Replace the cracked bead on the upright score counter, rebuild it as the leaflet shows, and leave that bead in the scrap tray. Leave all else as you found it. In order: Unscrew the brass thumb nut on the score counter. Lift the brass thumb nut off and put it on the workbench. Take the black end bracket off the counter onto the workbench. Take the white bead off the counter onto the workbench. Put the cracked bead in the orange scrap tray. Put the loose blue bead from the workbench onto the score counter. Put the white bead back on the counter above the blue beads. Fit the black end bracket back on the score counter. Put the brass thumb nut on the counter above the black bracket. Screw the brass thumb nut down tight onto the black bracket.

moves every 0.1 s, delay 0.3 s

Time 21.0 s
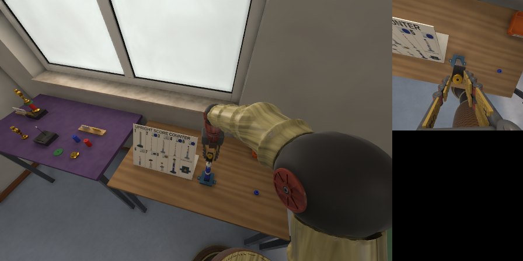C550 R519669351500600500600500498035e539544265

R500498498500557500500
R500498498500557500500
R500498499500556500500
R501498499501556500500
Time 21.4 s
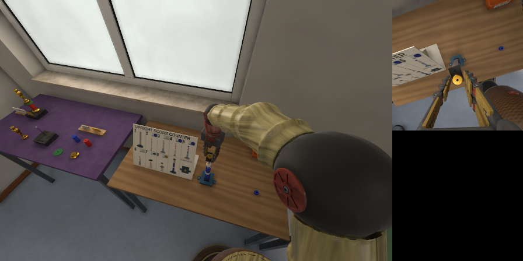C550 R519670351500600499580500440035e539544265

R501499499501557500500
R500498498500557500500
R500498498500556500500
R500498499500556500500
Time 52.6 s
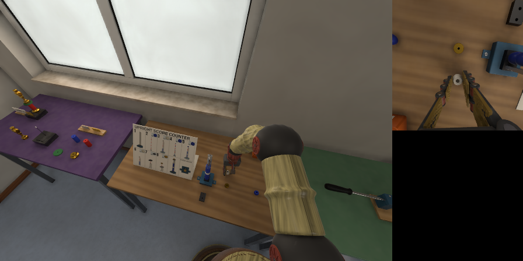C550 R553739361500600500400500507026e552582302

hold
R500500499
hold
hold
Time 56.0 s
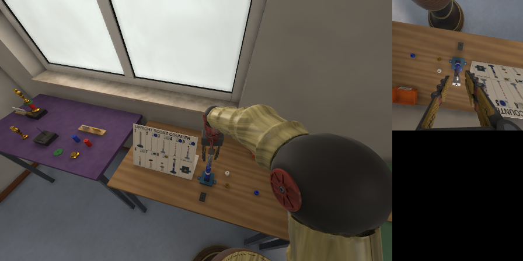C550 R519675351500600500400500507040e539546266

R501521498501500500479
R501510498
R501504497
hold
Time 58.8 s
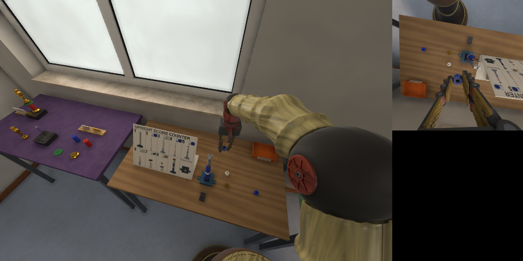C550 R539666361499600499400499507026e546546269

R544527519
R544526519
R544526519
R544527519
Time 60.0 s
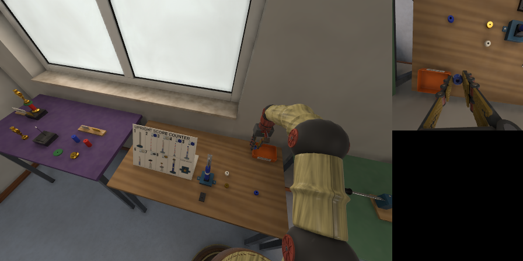C550 R594702386499600499400499507026e572576300

R540526518
R533527515
R524528511
R514525506
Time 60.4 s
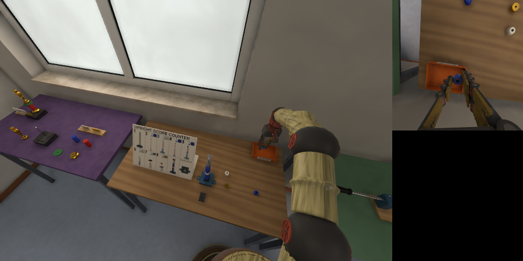C550 R612714395499600499400499507026e582592308

R506520502
R501512500
R499505499
hold
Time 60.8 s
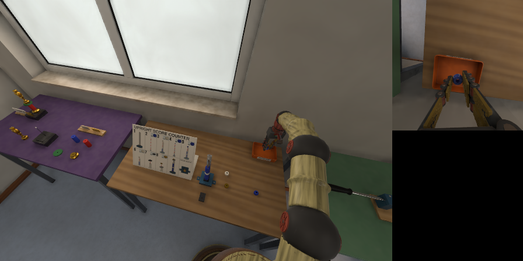C550 R623725400499600499400499507026e588607313

R500500498
hold
hold
R499500499
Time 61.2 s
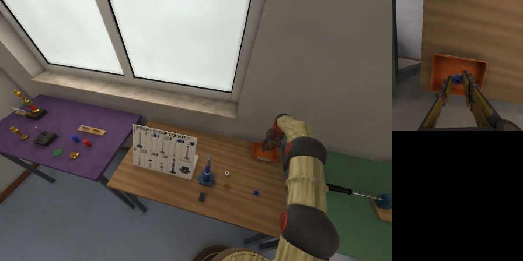C550 R623729400500600500400500507026e588609314

R499503499
R499509498
R500515498
R500519498
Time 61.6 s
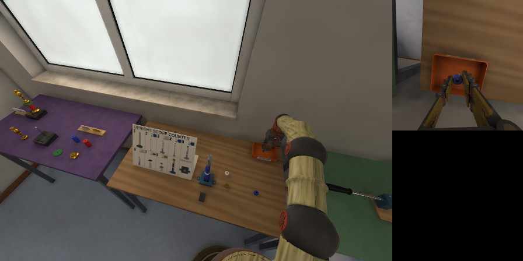C550 R623730400500600500400500507026e588610314

R500519498
R500514498
R500508499500501500513
R500503499
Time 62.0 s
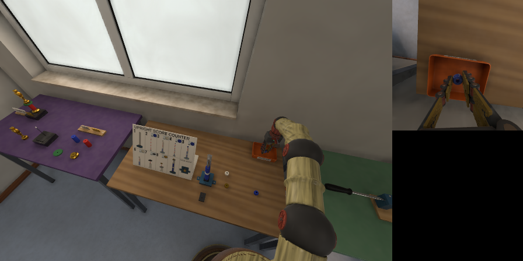C550 R623736400500600500400500507026e589614315

R500501498
hold
hold
R500499499
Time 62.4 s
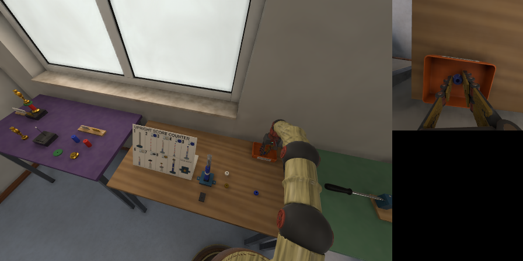C550 R623741400500600500400500508026e589618316

hold
hold
hold
R500496498
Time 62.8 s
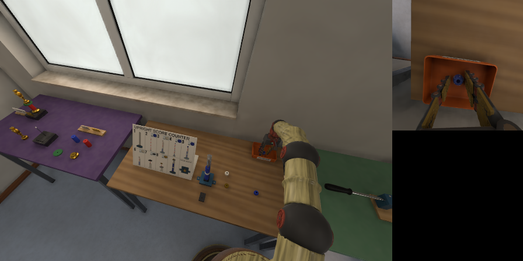C550 R623742400500600500400500508039e589619316

R500493498
R500485499
R500476498
R499466497
R498462492
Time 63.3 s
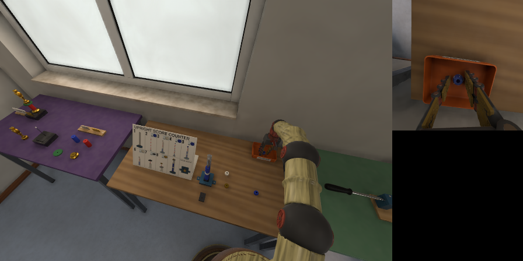C550 R623741400500600500400500508039e589618315

R492468479
R486480465500500500503
R481491454
R479496450500499500504
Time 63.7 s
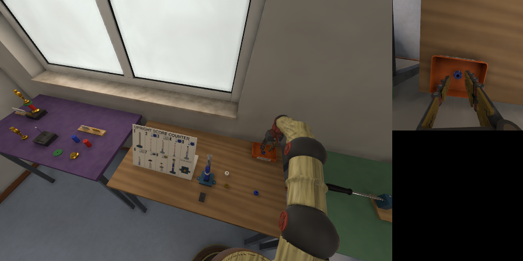C550 R622729399500600500400500508039e588608313

R478500447
R478500447499500501505
R477500447
R478500447499500501507
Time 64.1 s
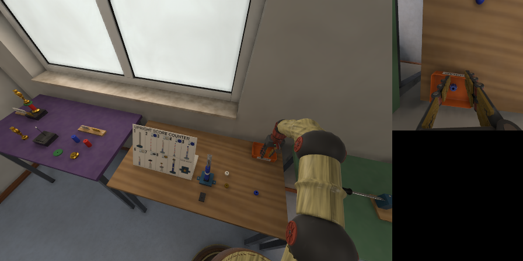C550 R615724382501600501400501508039e584590304

R478500447
R478500447
R478500448
R479501450
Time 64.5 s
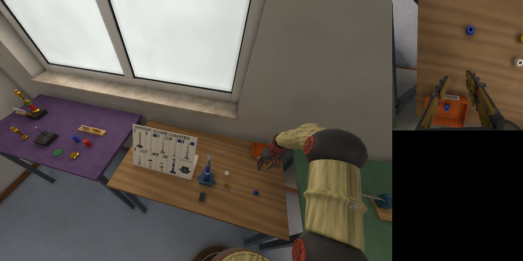C550 R606725361500600501400500508046e580577295

R482506456
R485512464499500500503
R491517478
R496518490
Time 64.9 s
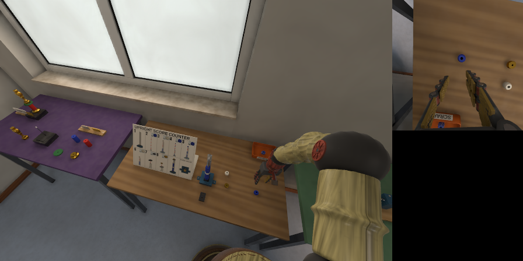C550 R597726340500600501400500508046e576569286

R499513496
R500506498500500501503
hold
hold
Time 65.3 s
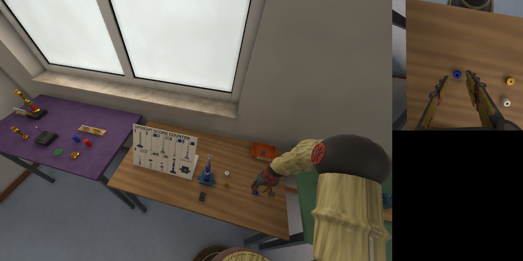C550 R592733330500600500400500508046e576571286

hold
R501499499
hold
hold
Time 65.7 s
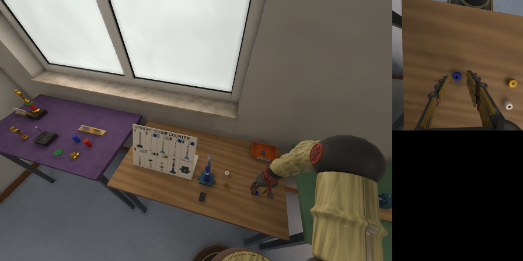C550 R592735330500600500400500508049e576572286

hold
R500500499500500500497
R500502500500500500495
R501507501
R502511501
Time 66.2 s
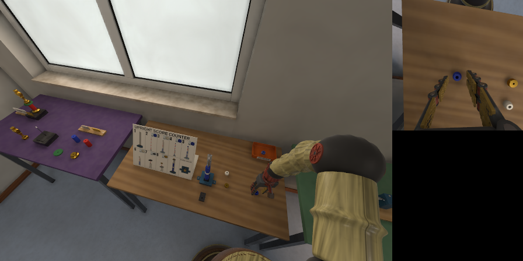C550 R592735330500600500400499508049e576572286

R502512501
R501511500500500499471
R501507499
R500504499501500500500
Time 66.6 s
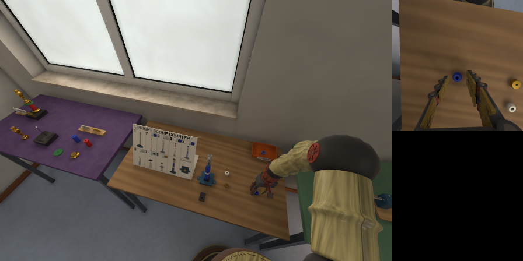C550 R593738330499600500400499508048e577575289

hold
hold
hold
hold
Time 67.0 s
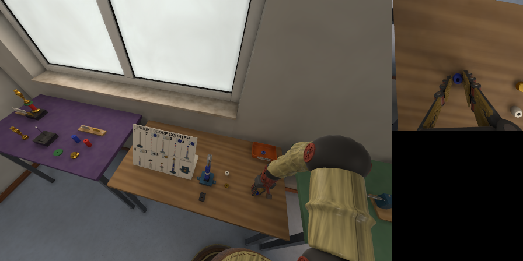C550 R593742331500600500400500508027e578578290

R500497498500500500490
R500494498
R500485499
R499475500
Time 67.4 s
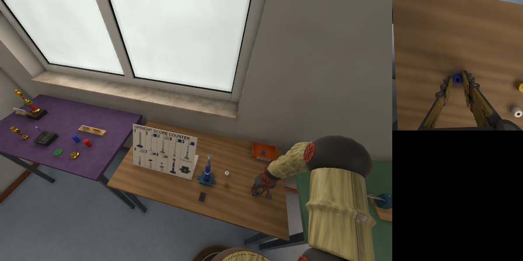C550 R593742331500600500400500507026e578578291

R493463501
R485457503
R475454506
R468456508
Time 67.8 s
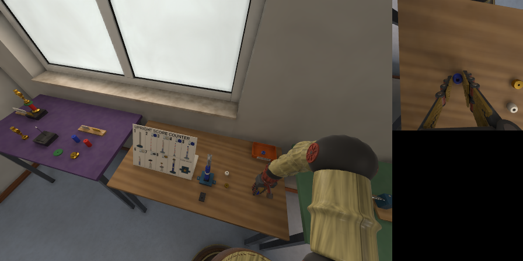C550 R592737330500600501400500507026e576573287

R464457510
R463457510
R463456509
R464456509
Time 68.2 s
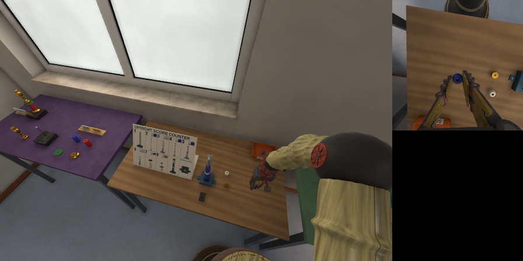C550 R583719333501600501400501508026e567561279

R464456510
R463457509
R463456510
R463456509
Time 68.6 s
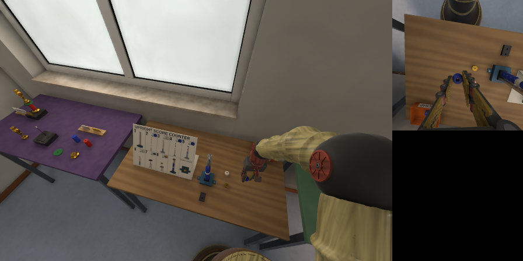C550 R568702338501600501400501508026e558552271

R463456510
R462457510
R460460510
R459462511
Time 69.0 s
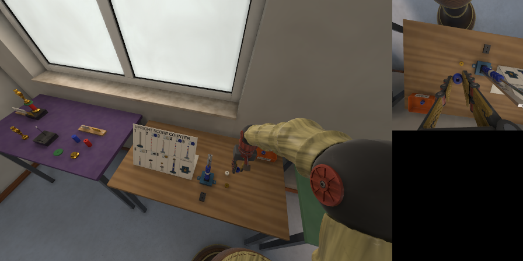C550 R553684342501600501400501507026e551545263

R457467511
R458474511
R462487509
R469499507
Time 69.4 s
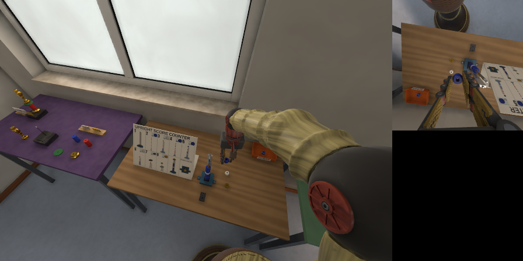C550 R536667346501600500400501507026e546541258

R481509504
R493512501
R500509499
R501504498
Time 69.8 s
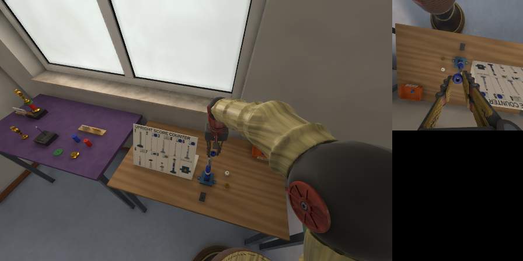C550 R521662351501600500400501507026e541542261

hold
hold
hold
hold
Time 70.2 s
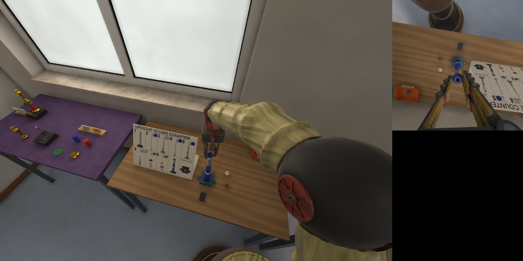C550 R519666351500600500400500507026e540544263

R500500499
R501503498
R501507498
R500510498
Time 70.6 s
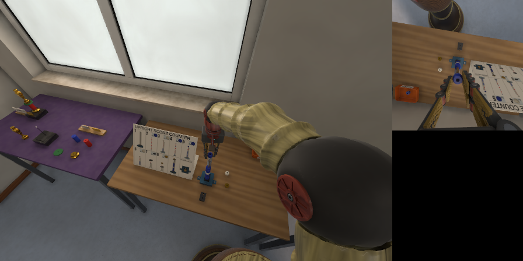C550 R519666351500600500400500507026e540544263

R500511498
R500513498
R501515499
R501518499e496506515
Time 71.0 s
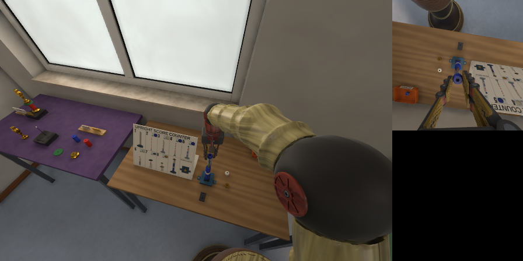C550 R519669351500600500400500507026e539545264

R500525498
R500531498
R501533498
R501529498
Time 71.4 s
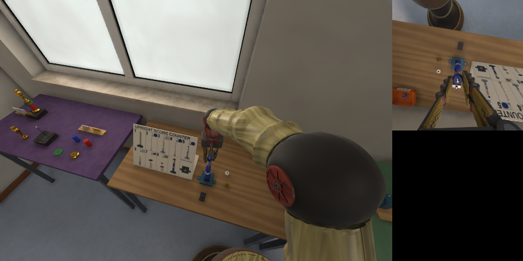C550 R519677351500600500400500507026e538547268

R500522498
R500514498
R500507498
R501503498
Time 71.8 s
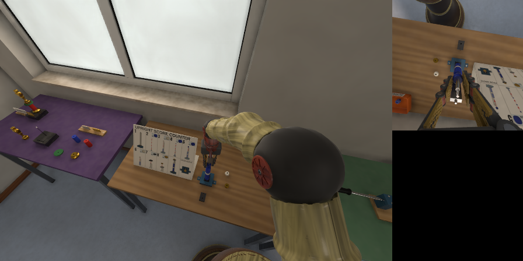C550 R519691351500600500400500507026e537552274

hold
hold
R500499499
hold
